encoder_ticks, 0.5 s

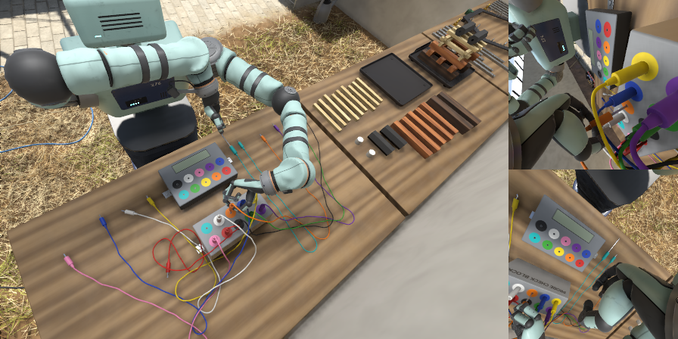R joints 150 26 -85 101 -107 85 94, 433 138 1037, 92 4 -40, -40 29 -87, 11, tips 14 23 90, 14 56 92, 5 36 62. L joints 95 54 -57 69 -64 92 9, 620 71 973, 40 -76 -52, 90 43 7, 2, tips 15 -29 89, 15 -49 91, 6 -38 52. Torso joints 121. Base. Camera 786 -38 1584, -35 33 -88, 47 87 14
3756,2341,1081,3192,835,3017,3117,11,14,23,90,14,56,92,5,36,62,3125,2662,1397,2836,1324,3097,2146,2,15,-29,89,15,-49,91,6,-38,52,121,0,0,2048

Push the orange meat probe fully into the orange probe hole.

3755,2341,1081,3190,835,3017,3115,11,14,23,91,14,56,92,5,36,62,3089,2653,1393,2842,1322,3073,2127,0,18,-51,75,21,-27,74,6,-38,52,120,0,0,2048
